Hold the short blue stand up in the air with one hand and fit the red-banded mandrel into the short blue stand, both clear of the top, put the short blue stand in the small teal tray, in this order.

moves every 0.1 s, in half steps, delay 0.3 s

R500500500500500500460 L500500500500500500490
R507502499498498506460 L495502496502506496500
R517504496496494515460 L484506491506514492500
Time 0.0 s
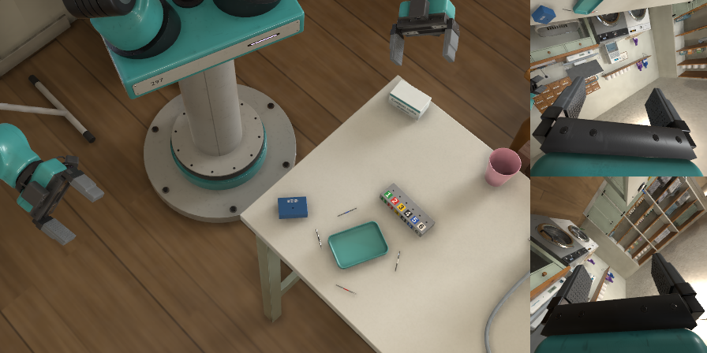C565 R411782360577525442560440554094 L566772435484527405584453472094

R531506494493488527460 L472512484508522486500
R541510491489484536460 L465516476511530479500
R550512489484478543460 L458520471516538472500
R558514488481474549463 L452522471518542468500
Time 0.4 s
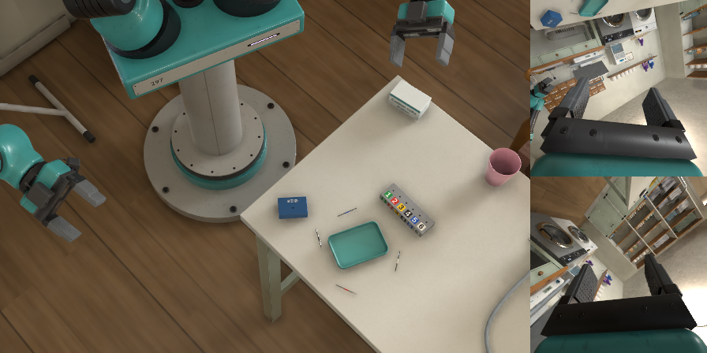C565 R414783360577530444562446557070 L564773434479531407579450465084

R562512487481470550500 L451524468518544464500
R565512486481466550500 L450524465517544461500
R563512486478462547500 L449524467516542459500
R562514487479462543500 L452524469516540459500
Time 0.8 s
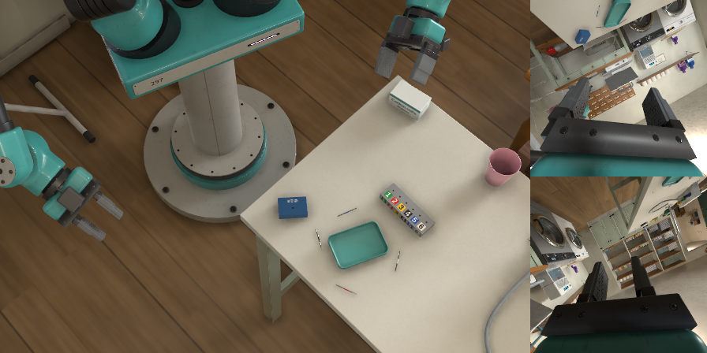C565 R425785358573549452563476574034 L554777428462547421553441439084

R560512487479460543500 L453524467514538458500
R563512486478458541500 L453524467513538455500
R563512486477456538500 L453524467509538454500
R562512487478454536500 L456524466506538455500
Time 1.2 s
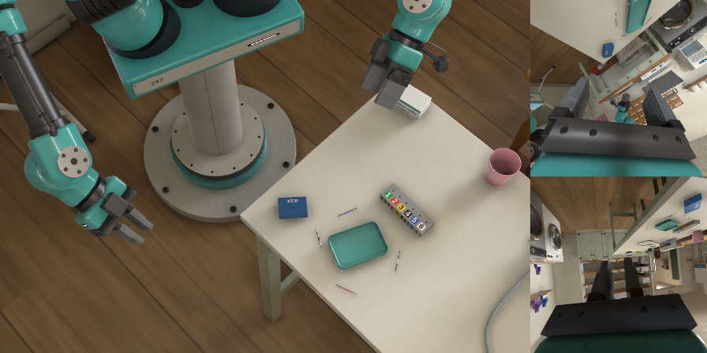C565 R439788355566566463542508590020 L543783421457568441512439421084

R562512487476452535500 L455526463504538454500
R563512486475452533500 L453526462504538454500
R563512486476450531500 L453524462500540454500
R564510484477450529500 L452526460497540455500
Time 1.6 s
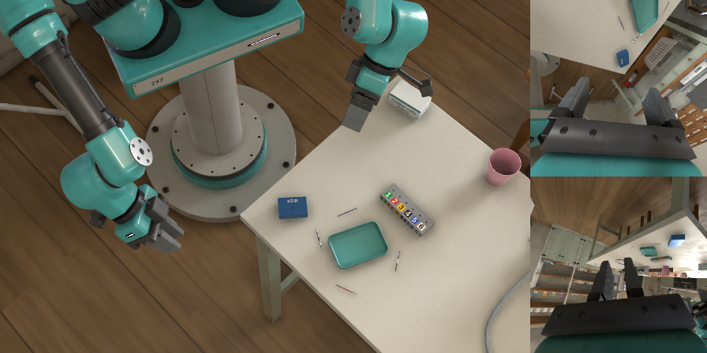C565 R453790351556578472503531595020 L534788413468585457469448421084

R562510483477450527500 L453526458497540457500
R562510483477448527500 L449528456494542458500
R563510486476448527500 L449530456491542461500
R564510484474448526500 L450534455489540465500
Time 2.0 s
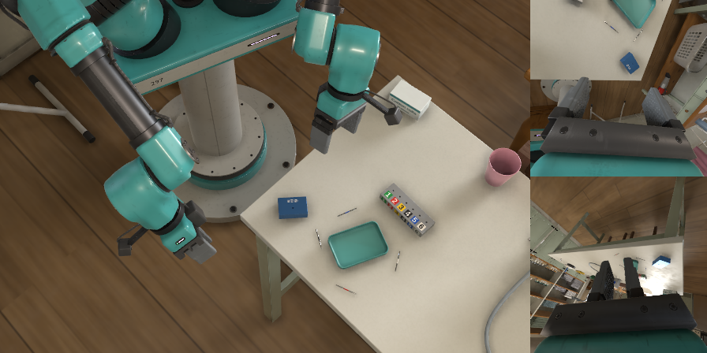C565 R466793348547586477460543581020 L523794404487592464431466436084

R564510484475448524500 L453540458489540469500
R562510483476448525500 L456546461491540475500
R562508483475448524500 L465554470493536480500
R563508481475448524500 L478560480496532485500
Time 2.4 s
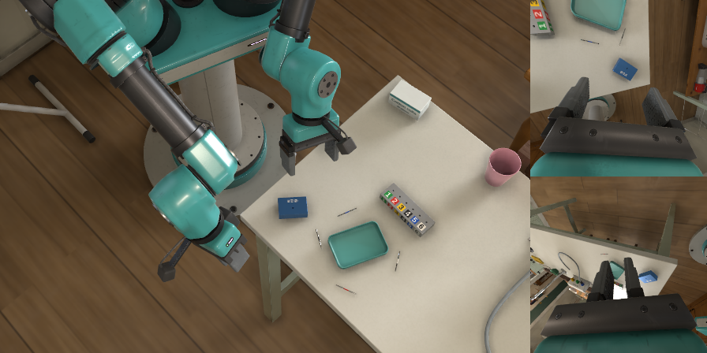C565 R480795344538590478424544549020 L512800395502592460408486463084

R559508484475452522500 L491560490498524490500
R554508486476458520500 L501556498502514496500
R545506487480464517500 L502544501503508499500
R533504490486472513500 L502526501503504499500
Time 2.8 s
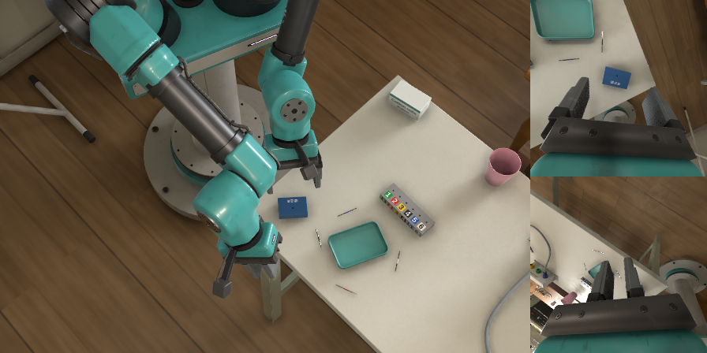C565 R494797340530592475406533507020 L505812389504590456401499489084

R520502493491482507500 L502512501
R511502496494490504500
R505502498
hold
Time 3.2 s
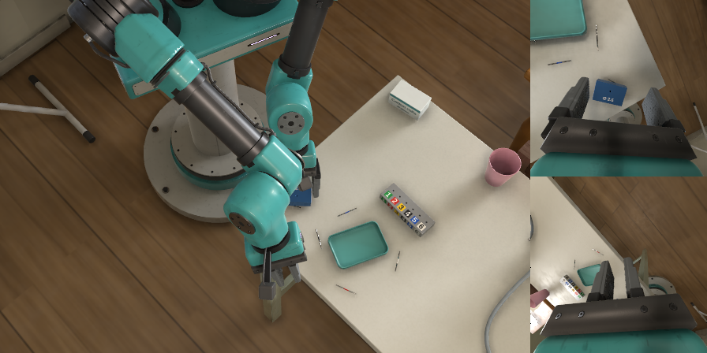C565 R502798338526592470404521479020 L504820389503590457400500494084

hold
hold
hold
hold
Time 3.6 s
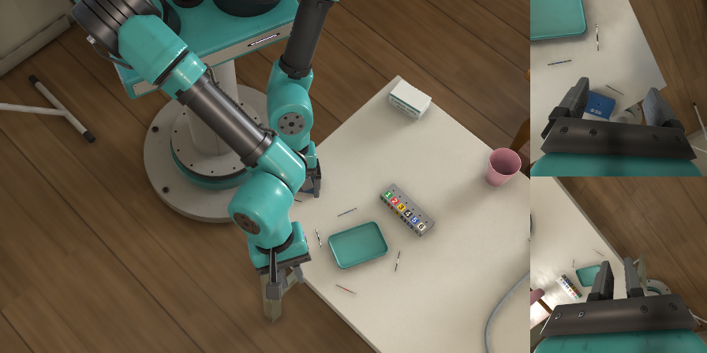C565 R504798338526591469405519476020 L505821389503590457400500494084

L506496511500504500500
L511492524500508500500
L519488537500514500500
L523486547500518500500
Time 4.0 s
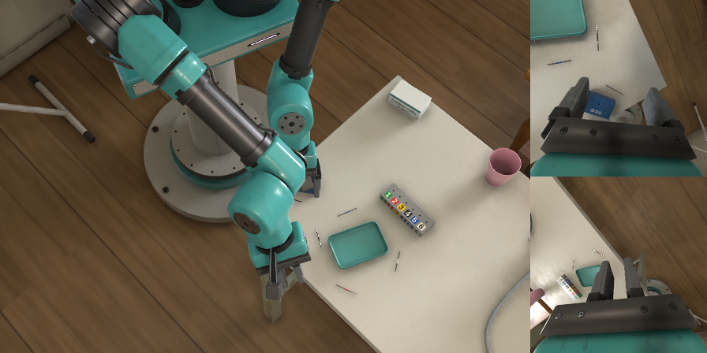C565 R503798338526591469405519476020 L505820389503590457400500494084

R502500501 L527488553500520500500
L524494551500520500500
L517510536502516501500
L508522517502512501500
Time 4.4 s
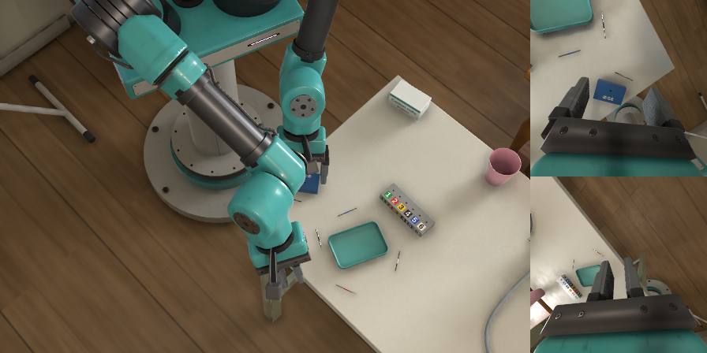C565 R503798338526591469405519477020 L509818398498590457400500505084

L502520505
L501512503
hold
hold
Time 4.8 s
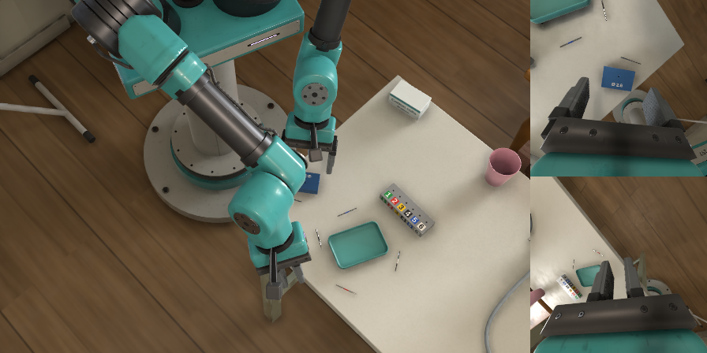C565 R504798338526591469405519477020 L512820405493591458401500517084

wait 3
L500514500500500500490
L498528499
L498538499
L500536500
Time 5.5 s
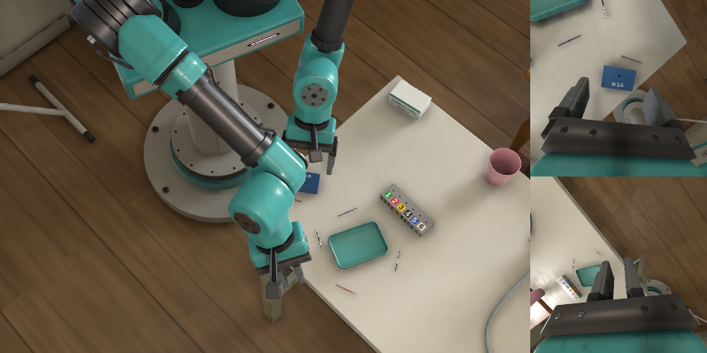C565 R504798338526591469405519477020 L512821405493591458401500517084

L501530498
L501522498
L500516500
L500512500
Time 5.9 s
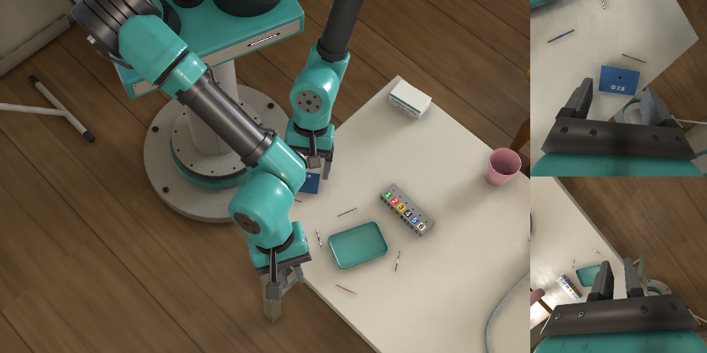C565 R504798338526591469405519477020 L512828405493591458401500517074

hold
L500502500
hold
L500500500500500500460
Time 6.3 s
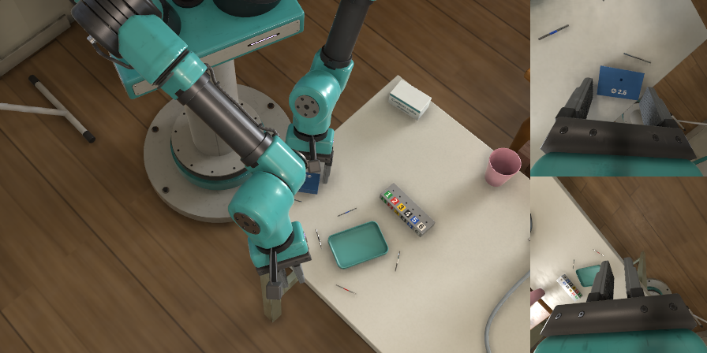C565 R504798338526591469405519477020 L512832404493591458401500517074

L500500500500500500460
L500500500500500500460
L500500500500500500460
L500500500500500500490
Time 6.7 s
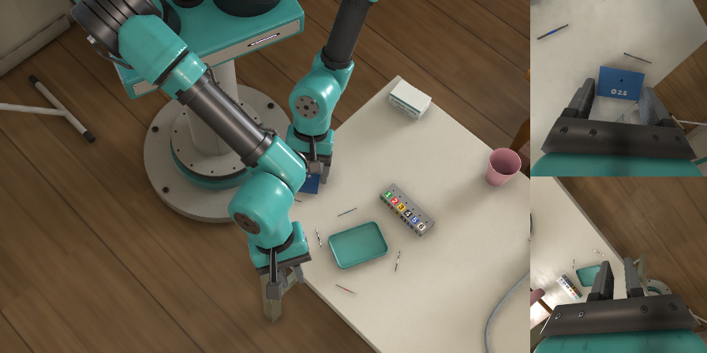C565 R504798338526591469405519477020 L512832404493591458401500517065

L500500500500500500490
L500500500500500500490
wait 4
R513508501500492504500 L500478500
R527518503502484512500 L502456501
R535524504503478514500 L504444502
R537526505503476514500 L509442499
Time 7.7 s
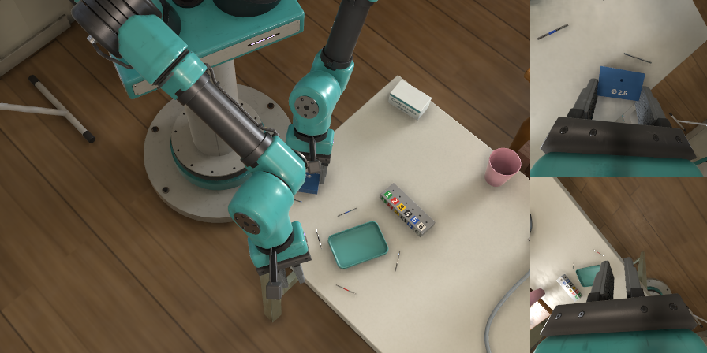C565 R504798338526591469405519477020 L512832404493591458401500516060

R537526505503478514500 L511440500
R537526505503478514500 L522448501498502499500
R535524504503476512500 L538460499
R538524503503476512500 L548468499
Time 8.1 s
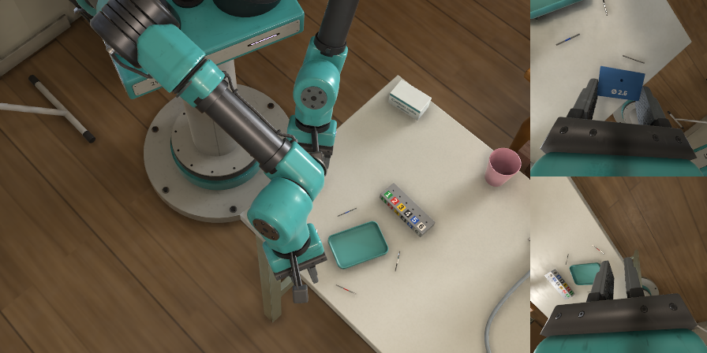C565 R510803338522594474408511463020 L513821404493591458401500517060

R536524502503478512500 L548470499501502498500
R540530504505474513500 L554472497
R548536505507468514500 L562474498
R556542507508464517500 L572478500
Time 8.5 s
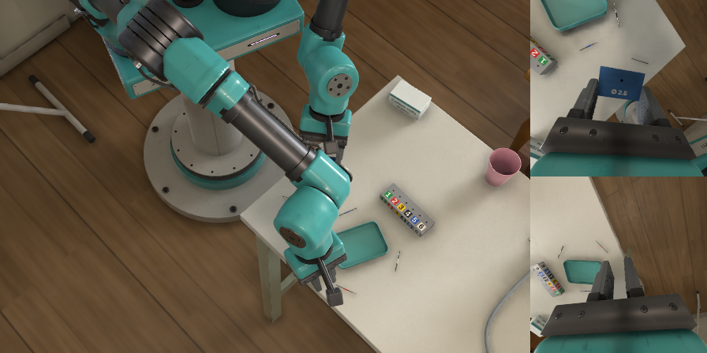C565 R518808339516596480415503447020 L520812405492590458402500518060

R552548505508462517500 L566482498502502501500
R543556501508462517500 L555484498
R529554497510468513500 L538488499
R516546498509474510500 L524494499
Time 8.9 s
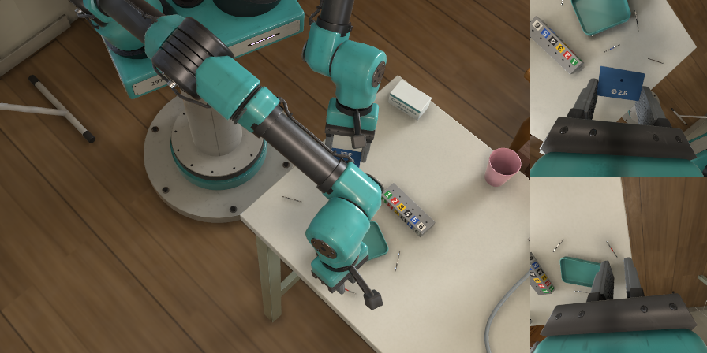C565 R529816340509599488430498429020 L534807404492590458402500519060

R503530497504482506500 L512498498
R501518498503490503500
hold
R500506500
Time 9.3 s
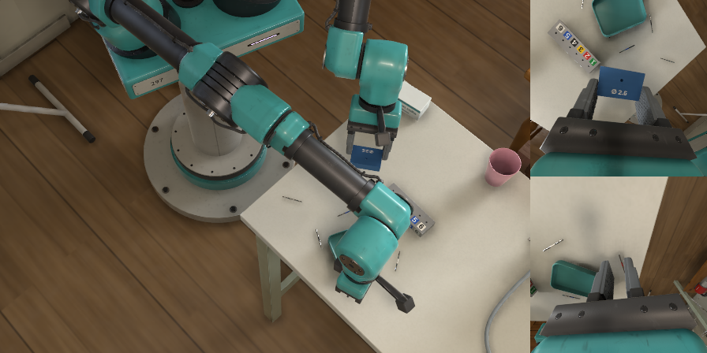C565 R535827340501600496450497413020 L542804404491591458402500520060

L498498499498500499500
hold
hold
hold
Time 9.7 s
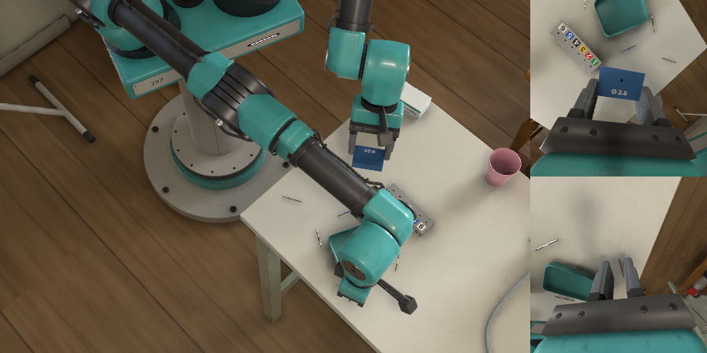C565 R536829340500600497454498411020 L543804404491591459402500520060

R502502501500500500494
R503504499
R503508499497498501500
R501512498
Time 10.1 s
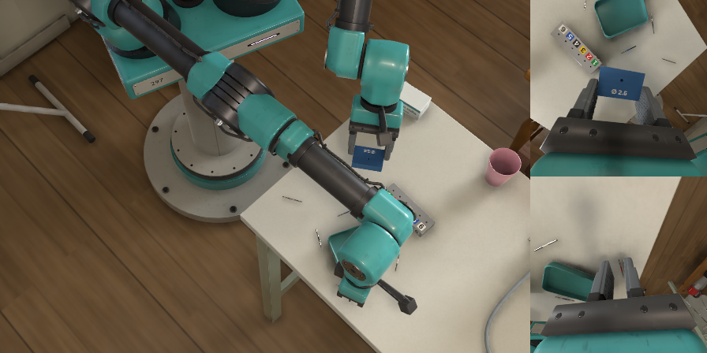C565 R536829340500600497454498411020 L543804404492590458402500520060

R501506498
R501512498500498500500
R501508498497498501500
R501510498497498501500
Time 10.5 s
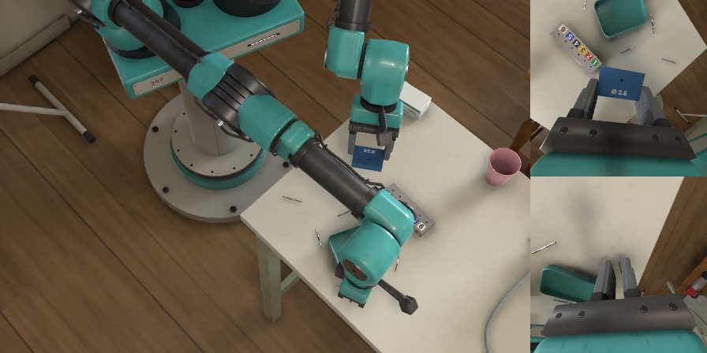C565 R536831340499600496455496411014 L543804404492590458402500520060

R503510499
R501510498
R500510500
R500506500
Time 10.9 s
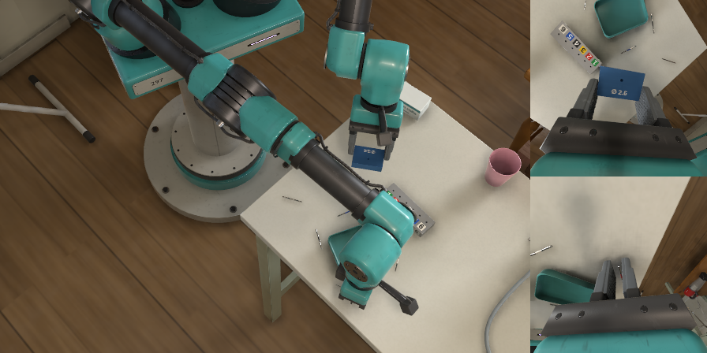C565 R536833339499600495456495410014 L543804404492590458402500520060

R500506500
R500506500
R500500500
hold
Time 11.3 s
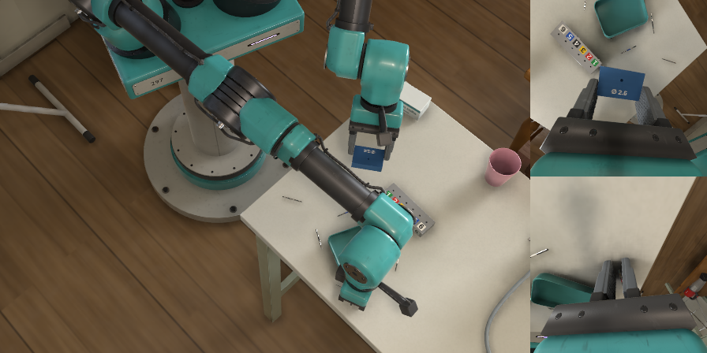C565 R536835339499600495456495410014 L543804404492590458402500520060

hold
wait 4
R501502498500500500486
hold
hold
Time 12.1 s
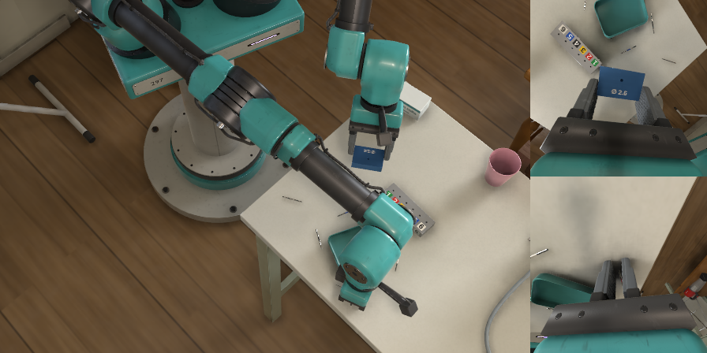C565 R536835339499600495456495410014 L543804404492590458402500520060

R500502500
R500498500
R498488504501496498500
R498476506500492496500
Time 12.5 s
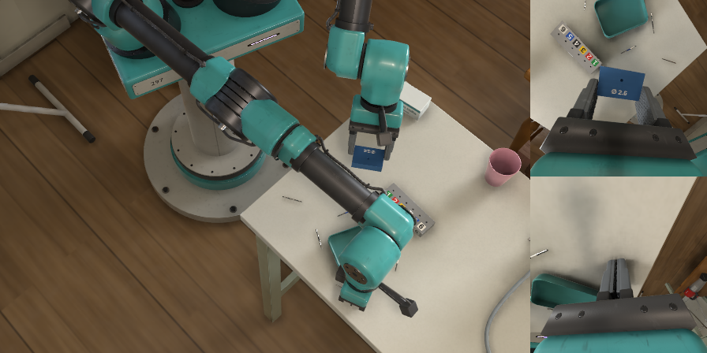C565 R536835339499600495456495410002 L543804404492590458402500520060

R498468506500488485500
R499470506499484476500
R499466506495484465500
R503466508488486456500
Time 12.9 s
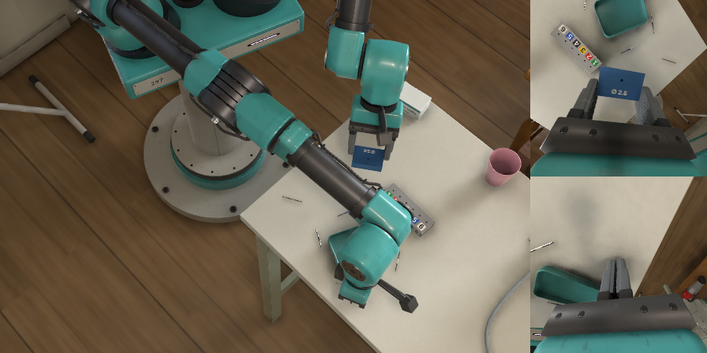C565 R536832340502600495460496409001 L543804404492590458402500520060

R502460505483488449500 L499500497
R501454507478492445500 L497500492
R496446509474496445500 L495498487499500502500
R492436514471502451500 L493498482498500504500
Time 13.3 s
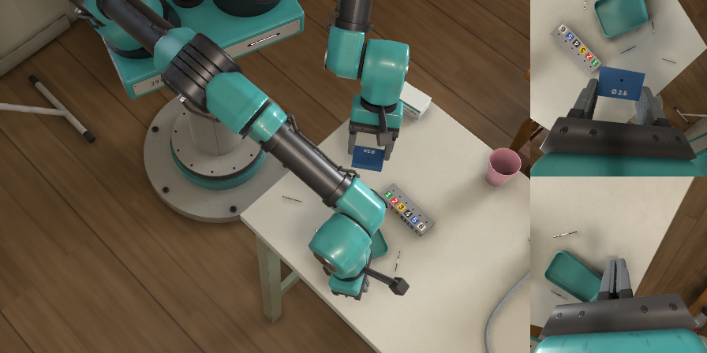C565 R536825342531595491470501405001 L543804404492590458402500520060

R488432517472504460500 L492500477498500504500
R481428524481500468500 L490500472498500504500
R476422535493490475500 L489500469500502504500
R479428539511474481500 L488500467498502506500
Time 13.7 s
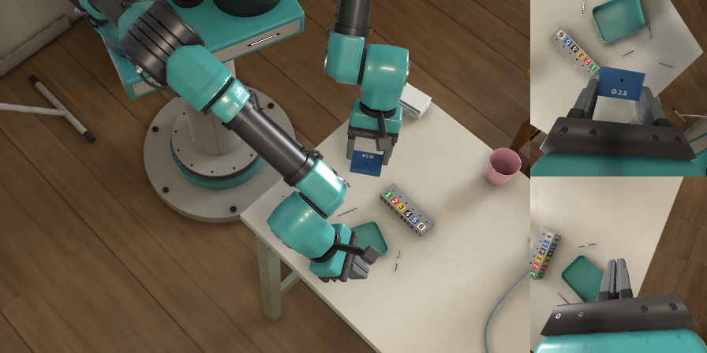C565 R536813344563573475471493405001 L542804401490590457402499520060

R484440541524458480500 L487500464498500506500
R488450538527448477500 L487500464498500506500
R493456536527444472500 L489500465498500506500
R496466531523444471500 L487502464499500506500
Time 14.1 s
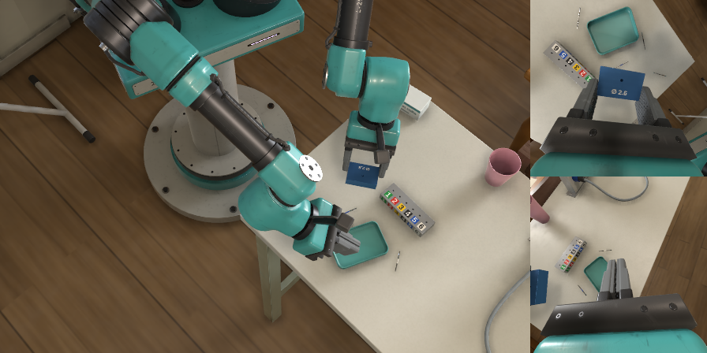C565 R531797352578560482480497402001 L539805394487589457402495520060

R496472531520444469500 L487500464499502506500
R497480532518444468500 L488500467498502506500
R502486531516446468500 L490498472498500504500
R503492528512448468500 L491500475498500504500
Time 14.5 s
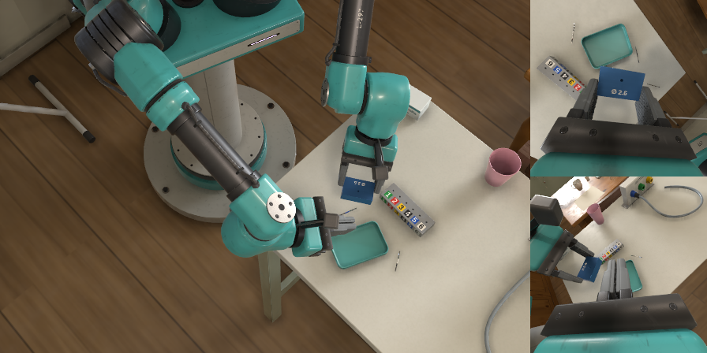C565 R529788360587543525521514403001 L536805386483588456403491521060

R506498527507452468500 L493500482
R509504525504460476500 L497500488499500502500
R510508526503470484500
R512508523504480491500 L501498498
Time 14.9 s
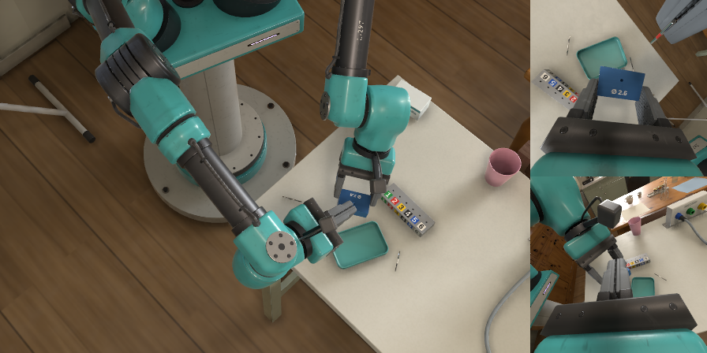C565 R530785366578519560558513420001 L534805379480587455403488521060

R511506515
R505504509 L500500500
R501502503500498500500
hold
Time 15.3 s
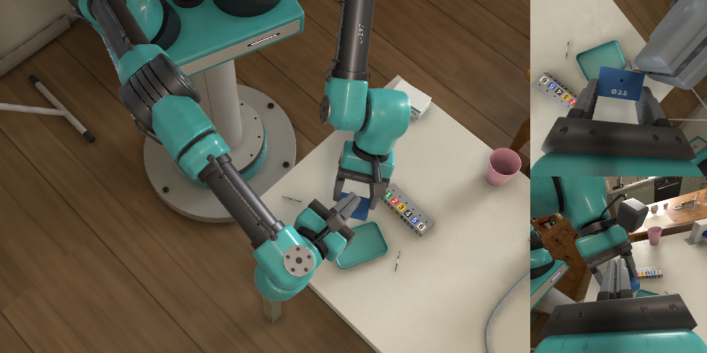C565 R533786371567510574573508432001 L534805378479587455403488521060

hold
hold
R503504503
R506508507497500501500
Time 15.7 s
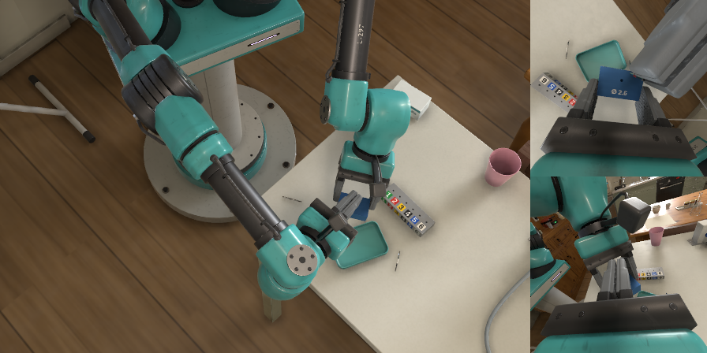C565 R533787371566510574574508433001 L534805378479587455403488521060

R509514510497500503500
R510516511497502503500
R509512508
hold
R502500501499500502500
